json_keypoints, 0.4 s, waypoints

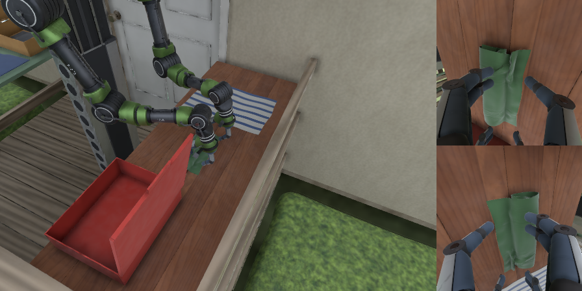R 501 -21 62, -36 -6 -93, -92 -14 37, 52, tips 0 -35 146, 12 34 147, -12 34 147. L 474 143 60, -38 -6 -92, 91 15 -38, 52, tips 0 35 146, 12 -34 147, -12 -34 147. Base. Camera 987 -624 973, -37 57 -73, 82 57 4
{"right": {"points": [544.2, -13.7, 173.8, 533.7, -16.3, 49.0, 467.4, -26.6, 75.7], "thumb": [0.0, -35.2, 145.6], "index": [11.5, 33.9, 146.6], "middle": [-11.5, 34.4, 146.9]}, "left": {"points": [518.6, 149.9, 171.0, 506.3, 148.4, 46.4, 440.7, 137.5, 73.7], "thumb": [0.0, 35.1, 145.7], "index": [11.5, -34.1, 146.8], "middle": [-11.5, -33.7, 146.9]}, "base": [0.0, 0.0, 0.000]}

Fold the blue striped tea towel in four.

{"right": {"points": [526.3, -81.0, 195.5, 560.8, -82.7, 74.5, 485.3, -79.9, 76.6], "thumb": [0.0, -36.8, 145.6], "index": [11.5, 35.5, 146.6], "middle": [-11.5, 36.4, 146.9]}, "left": {"points": [535.8, 141.1, 195.5, 569.8, 143.5, 74.5, 494.6, 139.9, 76.7], "thumb": [0.0, 36.8, 145.7], "index": [11.5, -36.4, 146.8], "middle": [-11.5, -35.6, 146.9]}}
